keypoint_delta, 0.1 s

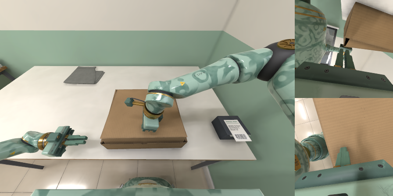R -14 409 193, -25 97 0, -1 -1 100, 0. L -271 427 139, 100 -1 3, -2 4 100, 6. Base. Head 0 49. Camera 566, 0 75 66, 100 0 0

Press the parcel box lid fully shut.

R500510499501500496501500505 L500500500500500505500500496
